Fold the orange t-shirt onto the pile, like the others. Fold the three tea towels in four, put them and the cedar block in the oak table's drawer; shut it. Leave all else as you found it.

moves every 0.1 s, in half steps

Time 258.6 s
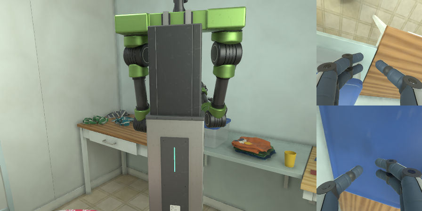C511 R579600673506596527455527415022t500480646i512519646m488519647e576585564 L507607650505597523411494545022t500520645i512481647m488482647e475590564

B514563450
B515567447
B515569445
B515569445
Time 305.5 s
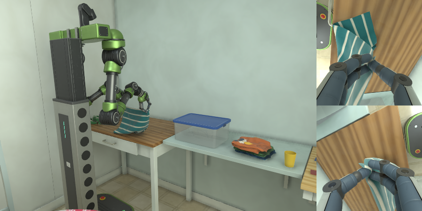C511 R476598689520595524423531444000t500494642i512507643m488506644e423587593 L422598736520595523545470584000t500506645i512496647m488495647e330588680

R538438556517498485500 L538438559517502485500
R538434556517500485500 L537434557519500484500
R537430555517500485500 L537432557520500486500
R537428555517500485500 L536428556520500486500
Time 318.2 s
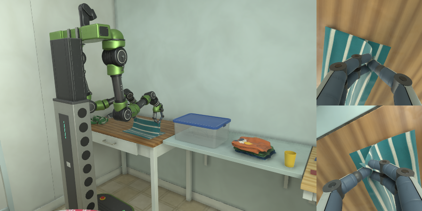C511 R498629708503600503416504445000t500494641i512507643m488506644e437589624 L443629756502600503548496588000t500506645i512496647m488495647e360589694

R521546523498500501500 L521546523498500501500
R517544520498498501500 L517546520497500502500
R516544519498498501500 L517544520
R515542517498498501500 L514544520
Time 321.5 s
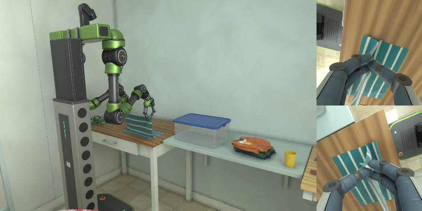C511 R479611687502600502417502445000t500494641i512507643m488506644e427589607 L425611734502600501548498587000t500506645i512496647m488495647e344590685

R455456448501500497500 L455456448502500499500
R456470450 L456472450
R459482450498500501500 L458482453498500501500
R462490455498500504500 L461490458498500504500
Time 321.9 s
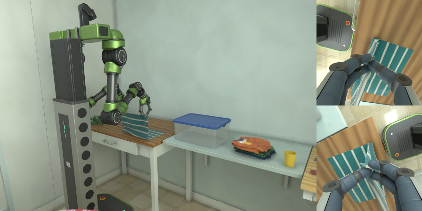C511 R472606678502600502417503445000t500494641i512507643m488506644e423588598 L418606726502600502548497587000t500506645i512496647m488495647e336589683

R470494465496500505500 L470494465496500505500
R485500483 L485500483
R506508506500502500500 L506508506500500500500
R526520529502500496500 L525518530
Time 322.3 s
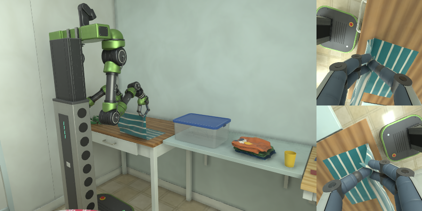C511 R470606676501600501416501445000t500494641i512507643m488506644e422587595 L416607723501600501548499587000t500506645i512496647m488495647e333589682

R541528545504500495500 L539528546504500495500
R545534552 L543536553
R545540552 L543542553
R541548550 L541548550
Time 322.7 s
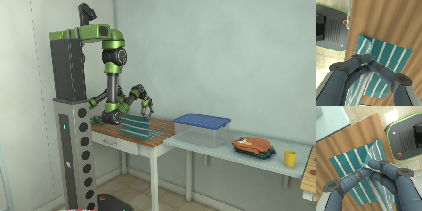C511 R478612685502600502417503445000t500494641i512507643m488506644e424589601 L423613732502600502548497587000t500506645i512496647m488495647e339589683

R542554547 L540554548
R540560544 L539560546
R540562544 L539562546
R537564543 L538564545
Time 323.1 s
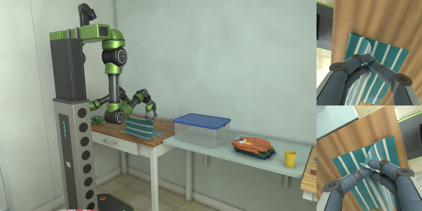C511 R485622692502600502417503445000t500494641i512507643m488506644e427590608 L430622740502600502548497587000t500506645i512496647m488495647e345590686

R537560543 L537562543
R536558541 L535560542
R536556541500500500500 L535556542500500500500
R534554541 L535554542
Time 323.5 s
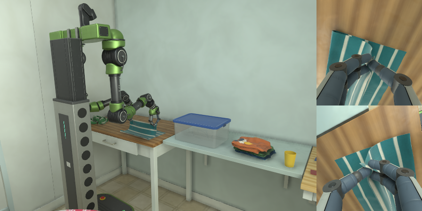C511 R491632700502600502417503445000t500494641i512507643m488506644e431590614 L436632747502600502548497587000t500506645i512496647m488495647e350590688

R534552541498500501500 L534552541498500501500
R534550538 L533550539
R534546538498502501500 L532548537499500503500
R529542534498502501500 L530544535499500503500
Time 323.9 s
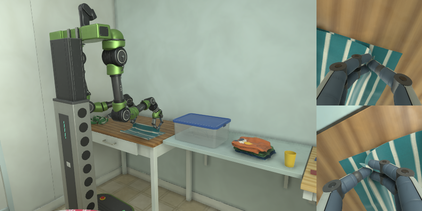C511 R496641706501600501416501445000t500494641i512507643m488506644e435590621 L441641753501600501549499587000t500506645i512496647m488495647e357589693

R527538533498500501500 L528538532
R524532528498500501500 L524534528498500501500
R522526524 L520528525
R518522519 L518522522
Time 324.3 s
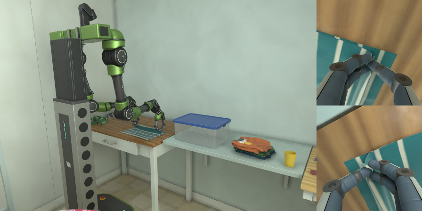C511 R500646711500600500416500445000t500494641i512507643m488506644e439589628 L446646758500600500549500587000t500506645i512496647m488495647e363588697

R515518517 L514518520
R511512510 L511510514
hold
L501502502
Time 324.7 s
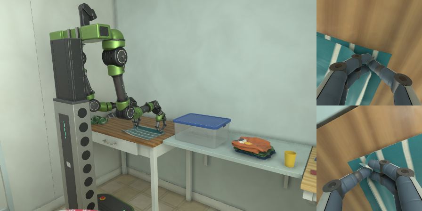C511 R502648713500600500416500445000t500494641i512507643m488506644e441588630 L448649760500600500549500587000t500506645i512496647m488495647e366587699

hold
hold
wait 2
R502500503t500516492i500488495m500487494 L502498503t500475484i500520489m500522488
R507500508t500508496i500494498m500494497 L504498507t500482490i500513493m500515492
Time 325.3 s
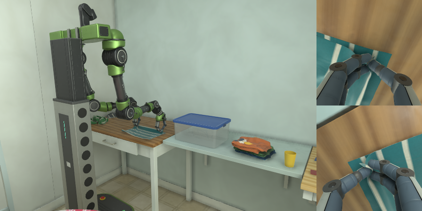C511 R502648713500600500416500445000t500494642i512507643m488506644e441588630 L448649760500600500549500587000t500506645i512496647m488495647e366587699

R509498511t500496502i500504502m500504501 L506498510t500501498i500497499m500498498
R509498511t500489504i500510503m500510503 L508498509t500503500i500496500m500497499
R509498511t500485504i500513503m500513503 L507500508t500513500i500487500m500488500
R508498509t500490503i500508502m500509502 L506498506t500508501i500493500m500493500
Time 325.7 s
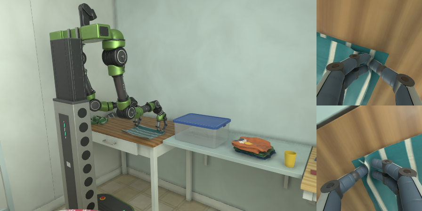C511 R504648715500600500416500445012t500485645i512514646m488514646e442588632 L449649762500600500549500587002t500510645i512491647m488491646e368587700

R507498508t500491500i500508500m500508500 L503498505t500512500i500488500m500488500
R504498507t500495500i500505500 L502496503t500508500i500491500m500491500
R502492503 L501492502
R501482502 L500482500
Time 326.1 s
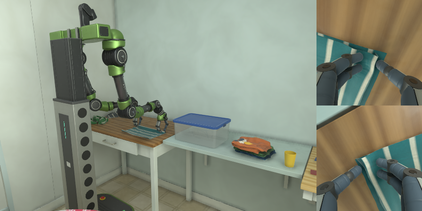C511 R505648716501600500416500445026t500477645i512521647m488521646e443587634 L450648763500600500549500587024t500521645i512480646m488480646e369586701

R500470500 L500472500
R499462498 L500462500
R499450498 L499450498
R497444499 L499442498
